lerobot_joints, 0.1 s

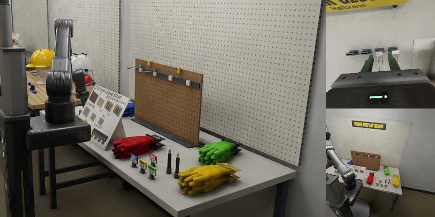R joints -67 62 80 -21 35 82, 390 492 86, 23 1 -97, 3 -100 0, 42. Torso joints 535. Base. Camera -513 -1746 718, 54 80 -25, 83 -55 4
{"j1.pos": -66.5, "j2.pos": 61.8, "j3.pos": 79.5, "j4.pos": -21.4, "j5.pos": 34.7, "j6.pos": 81.8, "grip.pos": 38, "t1.pos": 534.7, "forward.pos": 0.0, "left.pos": 0.0, "turn_left.pos": 0.0}

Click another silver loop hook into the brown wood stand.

{"j1.pos": -66.3, "j2.pos": 63.9, "j3.pos": 78.4, "j4.pos": -21.9, "j5.pos": 33.8, "j6.pos": 82.2, "grip.pos": 38, "t1.pos": 534.7, "forward.pos": -0.1, "left.pos": 0.2, "turn_left.pos": 0.0}
